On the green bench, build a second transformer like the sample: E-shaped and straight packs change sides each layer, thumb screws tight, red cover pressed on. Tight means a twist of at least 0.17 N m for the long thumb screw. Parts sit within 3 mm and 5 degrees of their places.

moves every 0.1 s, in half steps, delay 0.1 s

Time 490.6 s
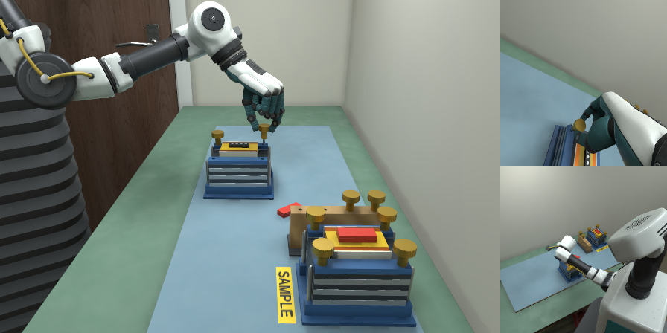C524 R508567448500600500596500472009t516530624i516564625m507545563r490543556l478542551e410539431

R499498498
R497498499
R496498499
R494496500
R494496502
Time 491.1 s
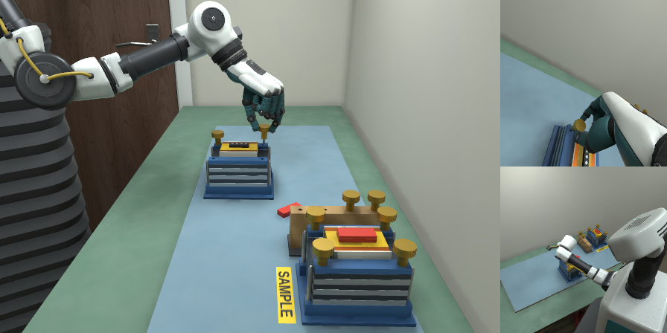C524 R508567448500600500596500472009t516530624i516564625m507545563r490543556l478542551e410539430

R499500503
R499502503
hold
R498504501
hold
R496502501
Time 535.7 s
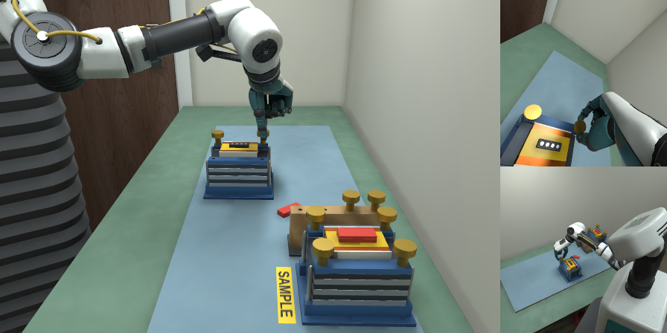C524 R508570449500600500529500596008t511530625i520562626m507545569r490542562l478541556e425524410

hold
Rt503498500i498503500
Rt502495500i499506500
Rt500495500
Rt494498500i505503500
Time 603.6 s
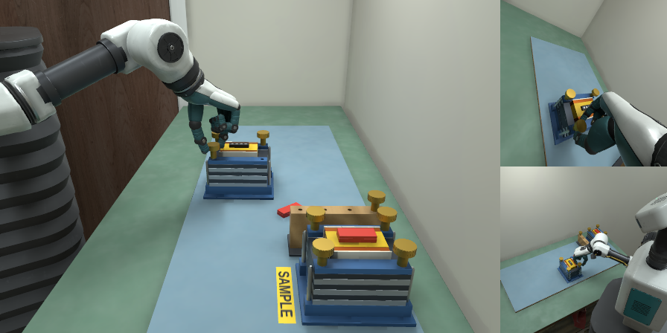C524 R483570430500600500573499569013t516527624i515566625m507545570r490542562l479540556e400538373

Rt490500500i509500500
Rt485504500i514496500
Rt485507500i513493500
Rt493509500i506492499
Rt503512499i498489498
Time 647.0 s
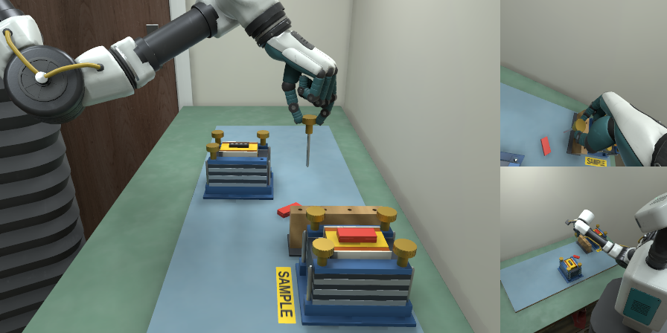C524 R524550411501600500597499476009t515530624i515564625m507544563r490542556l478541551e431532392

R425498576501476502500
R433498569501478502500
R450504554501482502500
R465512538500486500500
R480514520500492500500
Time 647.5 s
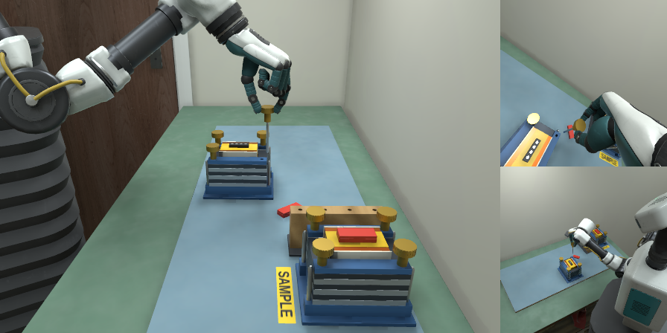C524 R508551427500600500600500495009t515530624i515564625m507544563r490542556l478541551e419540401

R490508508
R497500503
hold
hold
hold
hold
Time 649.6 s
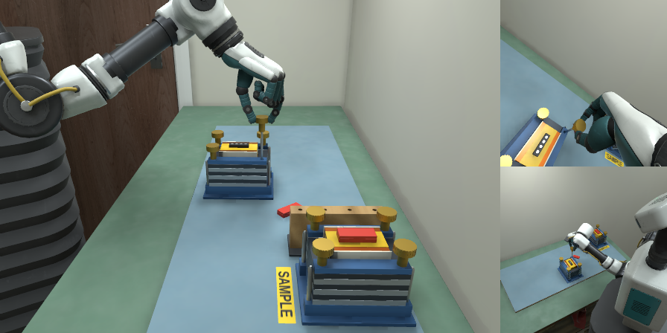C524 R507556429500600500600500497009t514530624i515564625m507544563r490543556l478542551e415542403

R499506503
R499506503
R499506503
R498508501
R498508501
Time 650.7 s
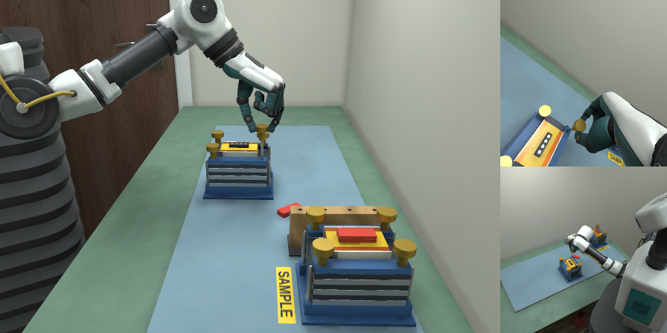C524 R507560429500600500600500497009t514530624i515564625m507544563r490543556l478542551e413543403

R498530501
R498528501
R496518501502498499500
hold
hold
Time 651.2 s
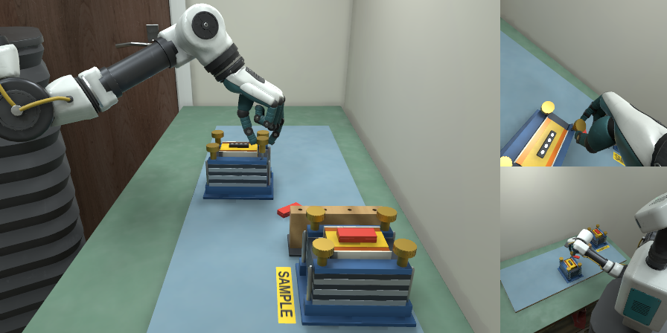C524 R507567429500600500600500497009t514530624i515564625m507544563r490543556l478542551e411544403

hold
R499498503
R499502503
R499506503497502499500t502514496
R499508503
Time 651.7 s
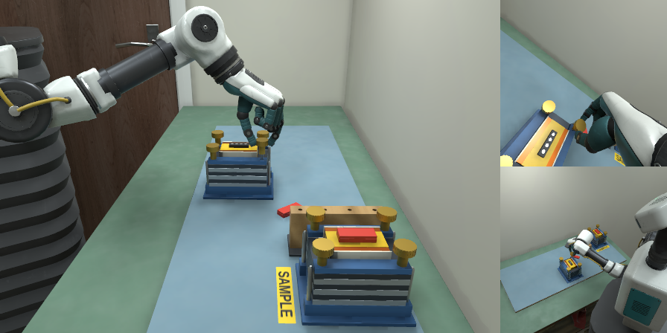C524 R507568429500600501600500498009t514530624i515564625m507544563r490543556l478542551e411544402

R499508503
R499508503
R498508501
hold
R499502503
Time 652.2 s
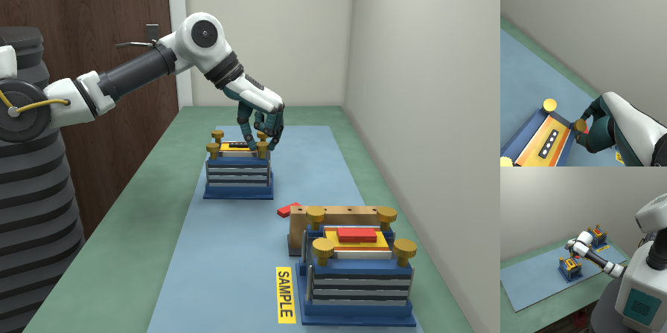C524 R507570429501600500600499497009t514530624i515564625m507544563r490543556l478542551e410544403

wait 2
Rt501508498i501493498m500500501r500500501l500500501
Rt500496500i500504500m500500502r500499502
Rt498495500i502505500m500500503r500499503l500499502
Rt493497500i506503500m500500503l501499502
Rt488502500i512498500r500500502l501499502
Rt486507500i513493500m500500502
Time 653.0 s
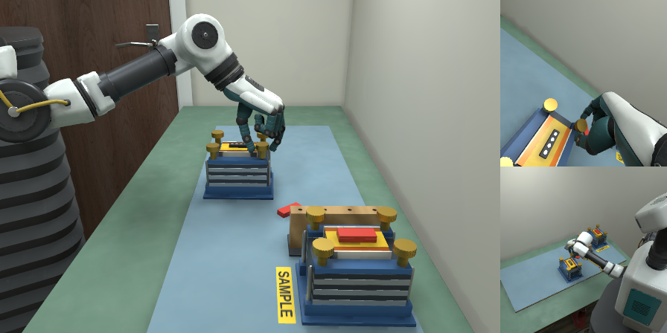C524 R507570429500600500600500497015t512526624i517568625m507544565r490542559l478541553e410544404

Rt490509500i509492500r500500502l500500501
Rt499510500i501490499m500500502l500500501
Rt509513499i495487497
Rt513514498i493485495l500500501
Rt513508499i494489496
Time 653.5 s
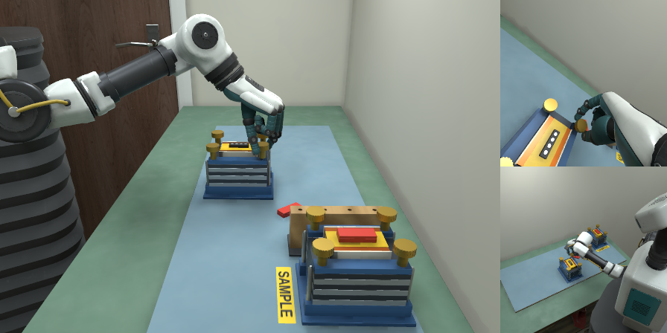C524 R507570429500600500600500497000t500537624i529558625m507544568r490542561l478541555e410544404

Rr500500501
Rt513508498i494490495m500500501
Rt513510497i494489495
Rt513511496i493489495
Rt513512496
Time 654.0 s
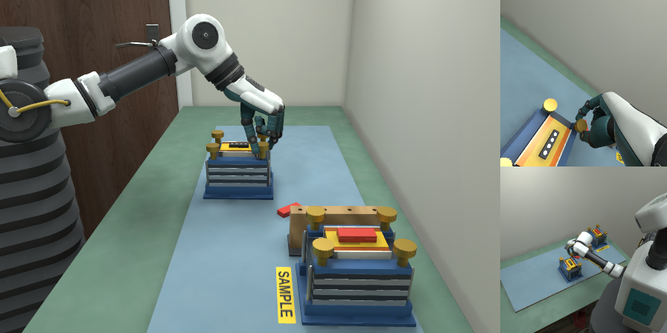C524 R507570429500600500600500497003t504534624i526560625m507544569r490542562l478541556e410544404

Rt513514495i495487495
Rt512515495i496486495
Rl501500501
Rt503499500i497502500
Rt501496500i499505500
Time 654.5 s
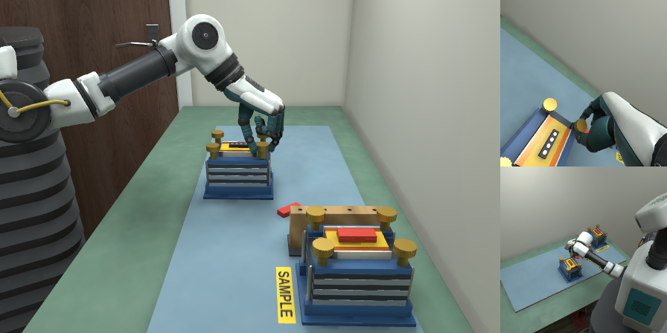C524 R507570429500600500600500497009t513530624i515563625m507544569r490542562l478541556e410544403

Rt500496500i501505500
Rt496497500i504503500
Rt490501500i510499500
Rt486506500i513494500
Rt488508500i512492500
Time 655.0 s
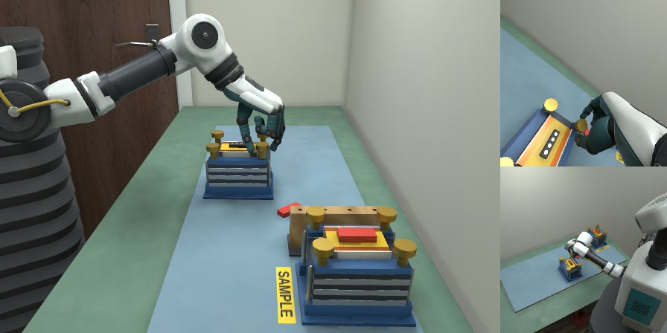C524 R507570429500600500600500497015t509526625i519568625m507544569r490542562l479541556e410544404

Rt496509499i505491499
Rt505512499i497489498
Rt512515498i493486496
Rt513509499i493489496
Rt513508499
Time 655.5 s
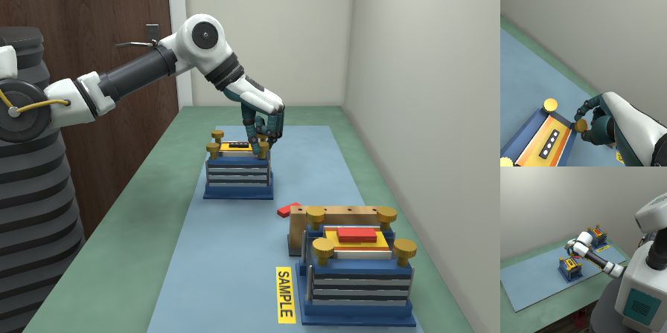C524 R507570429500600500600500497000t501537624i529558625m507544569r490542562l479541556e410544404

Rt513508498
Ri494489495
Rt513511497i494489495
Rt513512496i493488495
Rt513513495
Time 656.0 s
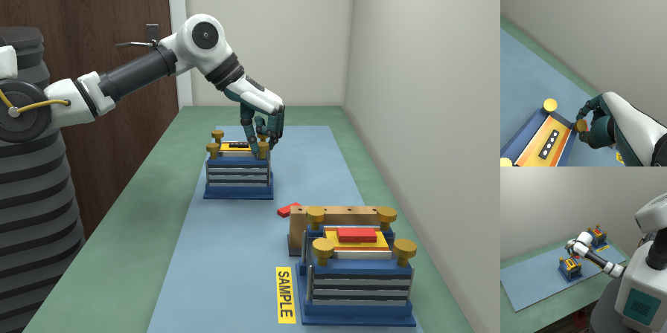C524 R507570429500600500600500497004t505533625i524561625m507544569r490542562l479541556e410544404

Ri496486495
Rt511516495i498486495
Rt504500500i497501500
Rt502497500i498504500
Rt501496499i500505499
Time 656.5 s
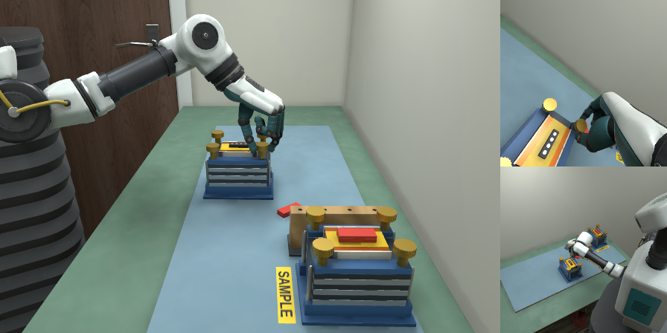C524 R507570429500600500600500497009t513530625i516564625m507544569r490542562l479541556e410544403

Rt498497499i502503499
Rt493500500i508500500
Rt487504500i512496500
Rt487507500i513493500
Rt492508500i508492500
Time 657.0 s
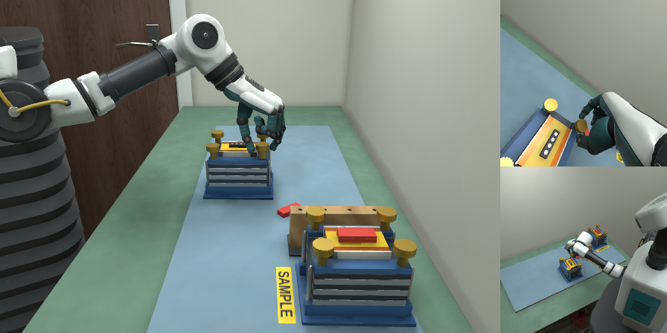C524 R507570429500600500600500497013t507527624i523567625m507544569r490542562l479541556e410544404

Rt501510500i500490499
Rt509514499i493487497
Rt512514498i492486495
Rt513508499i494489496
Ri495490496
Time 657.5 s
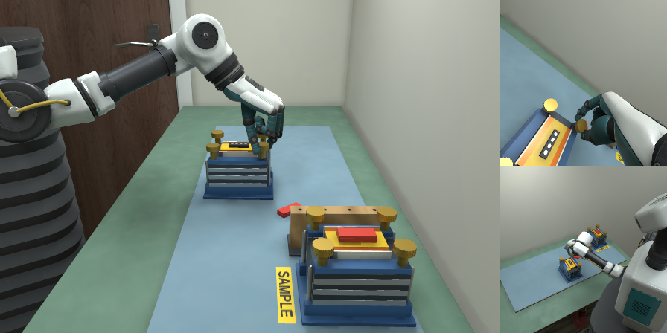C524 R507570429500600500600500497000t501537624i527558625m507544569r490542562l479541556e410544404

Rt513509498i494490496
Rt513510497i494489495
Rt513512496i494488495
Rt513513495i495487494
Ri495487495
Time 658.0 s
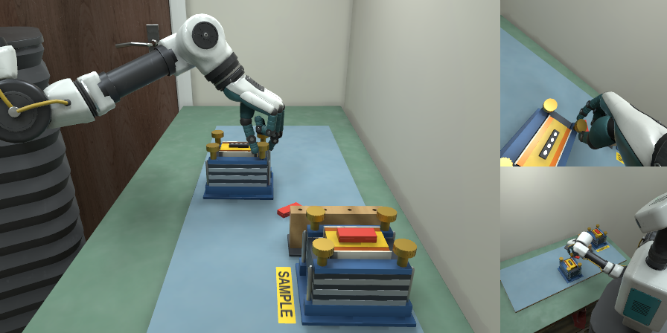C524 R507570429500600500600500497005t506532625i523562626m507544569r490542562l479541556e410544404

Rt511516495
hold
Rt502499500i498502500
Rt501496499i499505499
Rt499496499i500505499
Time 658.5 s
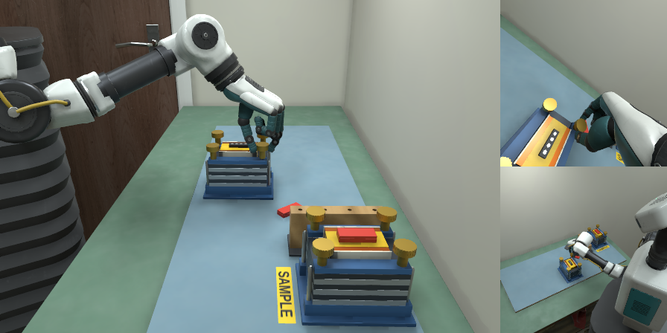C524 R507570429500600500600500497009t513530625i516564625m507544569r490542562l479541556e410544403

Rt495498500i505502500
Rt489502500i511498500
Rt486506500i513494500
Rt489508500i510492500
Rt497510500i503491500
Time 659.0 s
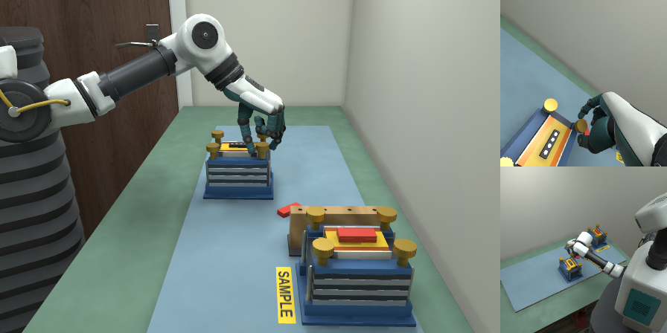C524 R507570429500600500600500497010t501529624i527564625m507544569r490542562l479541556e410544404

Rt507513499i496488498
Rt513515498i493485496
Rt514508499i494489496
hold
Rt513508498i494490495
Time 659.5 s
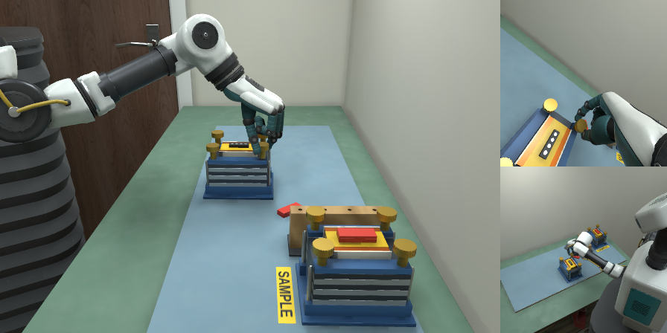C524 R507570429500600500600500497000t502537624i528558626m507544569r490542562l479541556e410544404

Ri494489495
Rt513511497i494489495
Rt513512496i494488495
Rt513513495i494487495
Rt512514495
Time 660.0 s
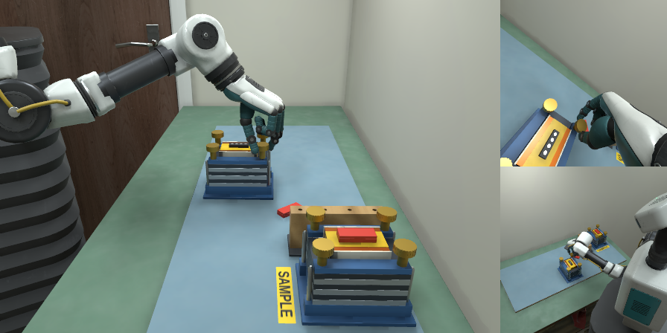C524 R507570429500600500600500497005t506532625i523562626m507544569r490542562l479541556e410544404

Rt511516495
Rt503499500i498501500
Rt502497500i499504500
Rt501495499i499505499
Rt498497499i503503499
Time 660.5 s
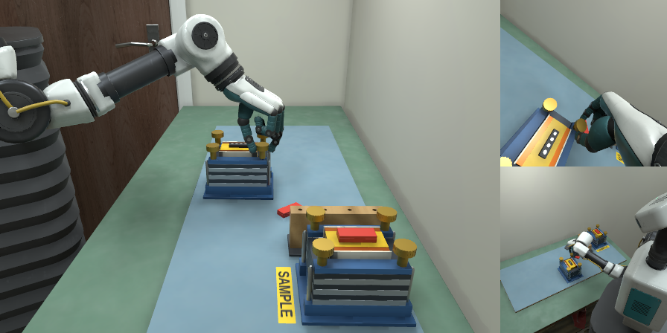C524 R507570429500600500600500497011t513529625i516565626m507544569r490542562l479541556e410544404

Rt491500500i508500500
Rt487505500i513496500
Rt487508500i513493500
Rt494509500i507492500
Rt503511499i499489498
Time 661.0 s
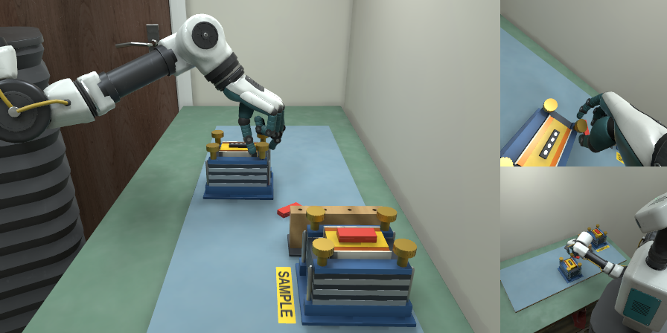C524 R507570429500600500600500497010t501530624i528564625m507544569r490542562l479541556e410544404

Rt511514498i493486496
Rt512514498i492486495
Rt512508499i493489496
Rt512508499i494490496
Rt513509498i494489496
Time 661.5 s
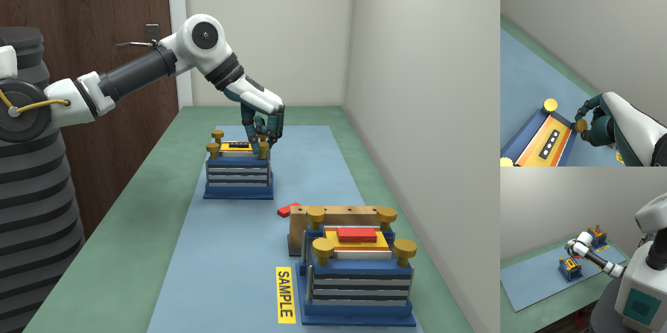C524 R507570429500600500600500497000t502536624i527559625m507544569r490542562l479541556e410544404

R498498501t513510497i494489495
Rt513512496
Rt513513495i495488494
Rt512515495i496487495
hold
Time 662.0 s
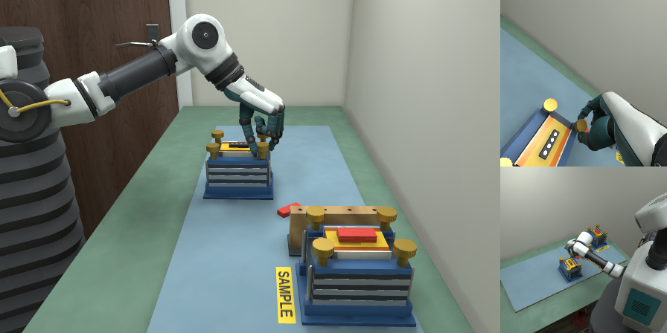C524 R507570429500600500600500497007t508531624i521562625m507544569r490542562l479541556e410544404

Ri499486496
Rt502498499i498502500
Rt501495499i499505500
Rt498496500i501504500
Rt493499500i506502500
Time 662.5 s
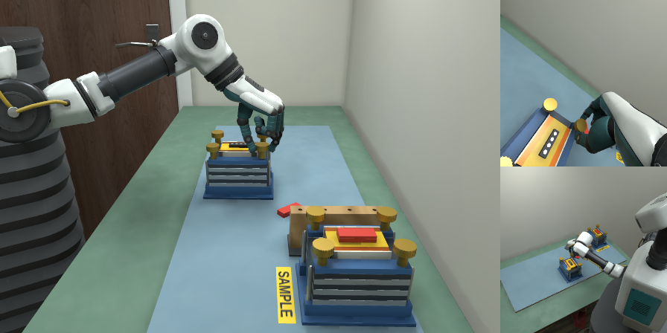C524 R507570429500600500600500497012t513528624i515566625m507544569r490542562l479541556e410544403

Rt488503500i511497500
Rt486507500i513493500
Rt491508500i509492500
Rt500510500i502491499
Rt508513499i495488497
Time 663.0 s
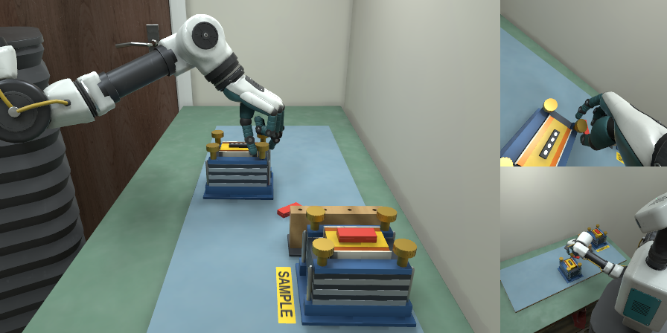C524 R507570429500600500600500497007t499531624i529562625m507544569r490542562l479541556e410544404

Rt512515498i492485495
Rt513508499i494489496
Rt513508499
Rt513509498i495490496
Rt513510497i494489495
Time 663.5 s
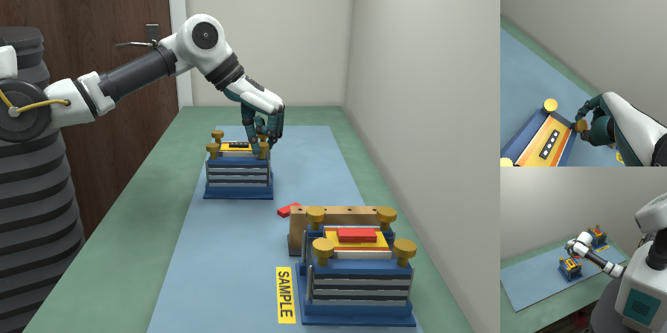C524 R507570429501600500600499497001t503535625i527559625m507544569r490542562l479541556e410544404

Ri493489494
Rt513512495
Rt512514495i495487495
hold
Rt510516495i498486496
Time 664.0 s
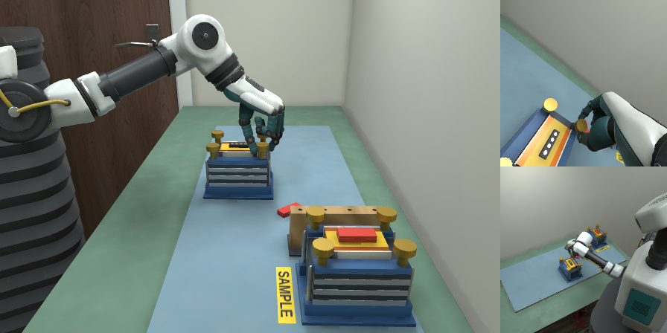C524 R507571429500600500600500497008t509531624i520563625m507544569r490542562l479541556e410544404

Rt503499500i497501500
Rt502496500i499504500
Rt500495500i500505500
Rt496498499i504503499
Rt490501500i509499500
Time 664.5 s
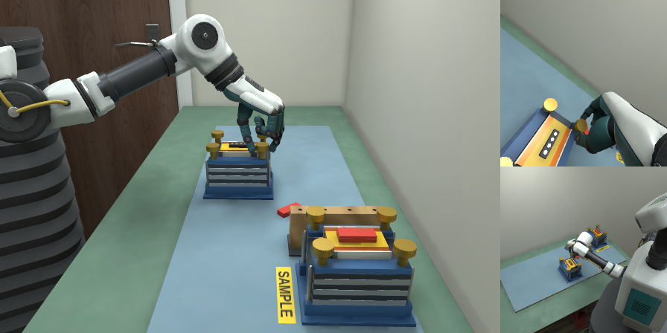C524 R507570429500600500600500497014t514527625i516567625m507544569r490542562l479541556e410544404

Rt486506500i513494500
Rt488508500i512493500
Rt495510499i505491499
Rt505512499i497489498
Rt512514498i493485496
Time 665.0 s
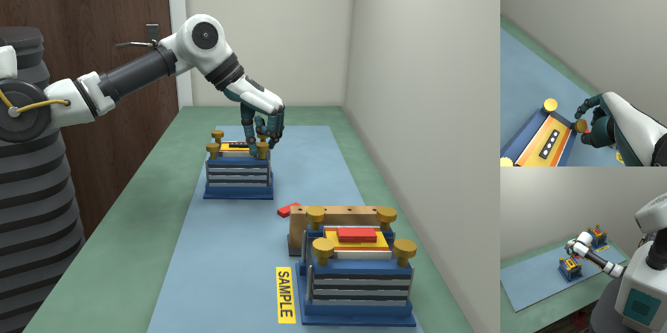C524 R507570429500600500600500497004t498533624i530561625m507544569r490542562l479541556e410544404

Rt513509500i493489497
Rt513508499
Ri494490496
Rt513510497i495489495
Ri494488494
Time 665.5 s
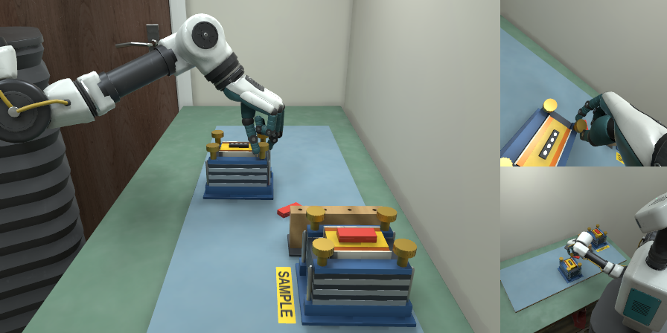C524 R507570429501600500600499497002t504535625i526560626m507544569r490542562l479541556e410544404

Rt513512496
Rt513513495i494487494
hold
Rt511515495i497486495
Rt504500500i497501500
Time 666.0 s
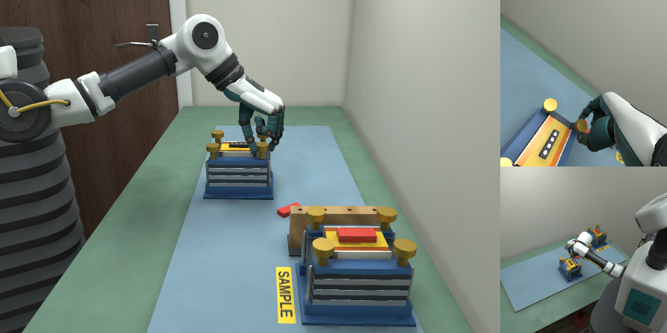C524 R507571429500600500600500497008t510530624i518563625m507544569r490542562l479541556e410544404

Rt502497500i498503500
Rt501496499i500505500
Rt498497500i502503500
Rt493500500i508501500
Rt487504500i512496500
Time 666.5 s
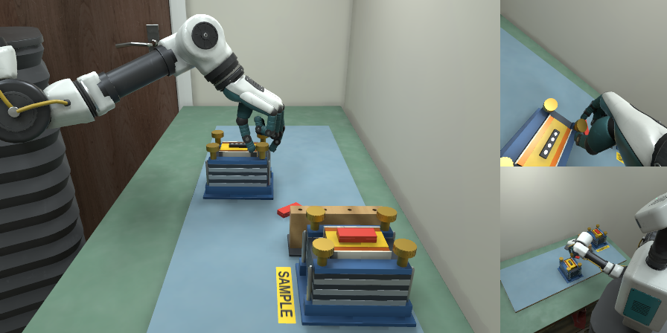C524 R507570429500600500600500497014t513526624i516568625m507544569r490542562l479541556e410544404

Rt486508500i513493500
Rt492508500i508492500
Rt502511499i500490498
Rt510514498i494487496
Rt512514497i492485495
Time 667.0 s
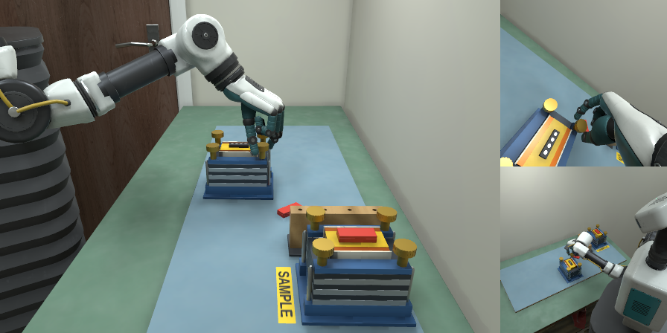C524 R507570429500600500600500497002t499535624i530559625m507544569r490542562l479541556e410544404

Rt513508499i494489496
Ri494490496
Rt513508498
Rt513510497i494489495
Rt513511496i494488495
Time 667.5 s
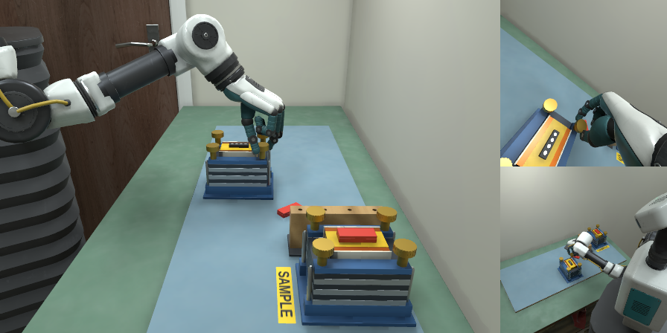C524 R507570429501600500600499497003t504534625i526560625m507544569r490542562l479541556e410544403

Rt513513496i494488495
Rt512514495i495487495
Rt511516495i497486495
hold
Rt502499500i498502500
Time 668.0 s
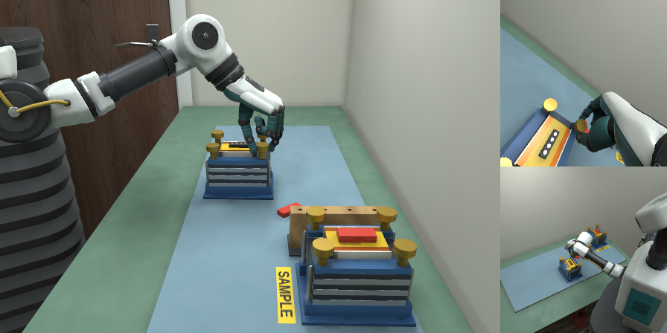C524 R507570429500600500600500497008t511530625i517563625m507544569r490542562l479541556e410544403

Rt501496500i499505500
Rt499496499i500505499
Rt495498499i505502499
Rt489502500i510498500
Rt486506500i513494500
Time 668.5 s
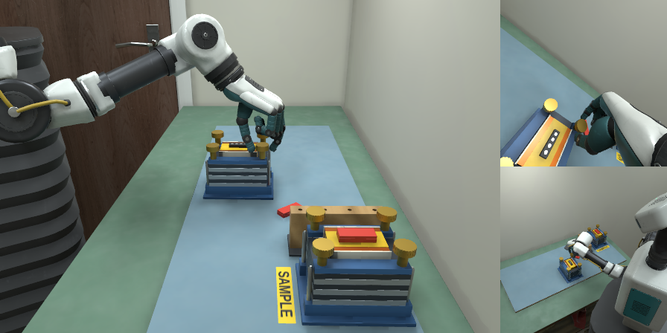C524 R507570429500600500600500497015t512526624i517568625m507544569r490542562l479541556e410544404

Rt489508500i510492500
Rt498510499i504491499
Rt507513499i497488498
Rt512514498i493486496
Rt513508500i493489497
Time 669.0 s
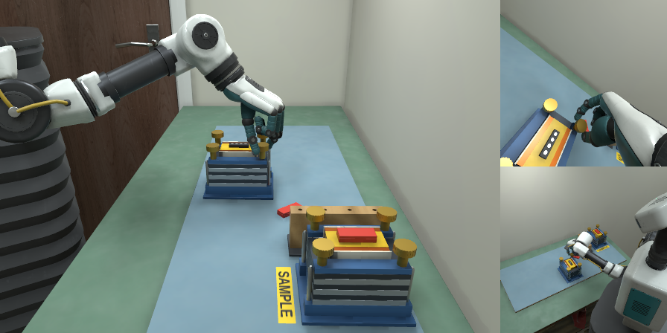C524 R507570429500600500600500497000t500537624i529558625m507544569r490542562l479541556e410544404

Rt513508499i494490496
R498498501i494490496
Rt512510497i494489495
Rt513511496
Ri495488494
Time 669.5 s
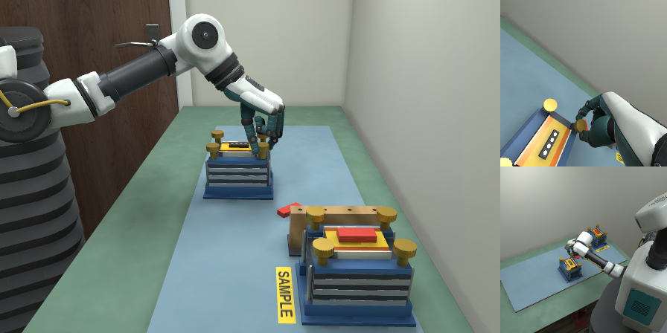C524 R507570429501600500600499497003t504534625i525560626m507544569r490542562l479541556e410544403

Rt512514495i495487494
Rt512515495
Ri497486496
Rt504499499i497501500
Rt502497499i499504500
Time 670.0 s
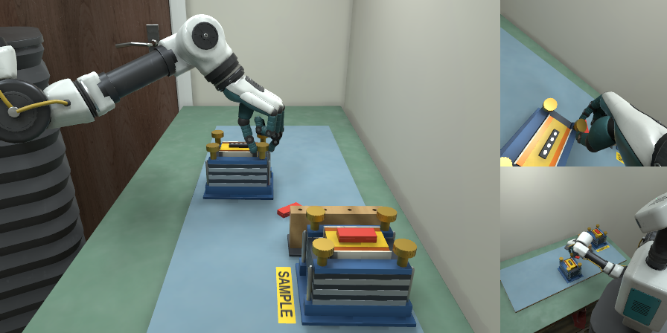C524 R507571429500600499600500497008t512530624i517563625m507544569r490542562l479541556e410544403

Rt500495500i499505500
Rt497497500i503503500
Rt491500500i508500500
Rt487505500i513495500
Rt487508500i513493500
